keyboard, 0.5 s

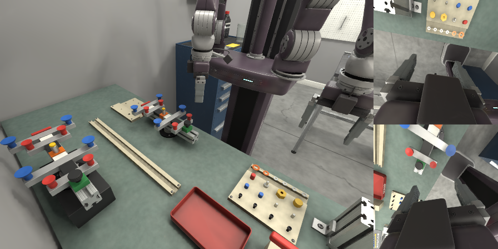R 53 292 578, 0 100 0, 4 0 100, 91. L 381 282 354, 0 100 0, -75 1 66, 94. Base. Camera 501, 2 61 79, 100 -3 0

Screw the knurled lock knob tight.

R> d2 r4 w3 z3
